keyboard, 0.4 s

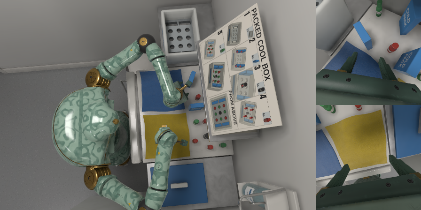R 32 1114 52, 0 100 0, 5 0 -100, 110. L 141 1179 339, 37 82 45, 48 24 -84, 59. Base. Camera 1277, 0 98 21, 100 0 0

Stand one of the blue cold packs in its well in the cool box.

L> d8 f3 s1 k4 q15 l3
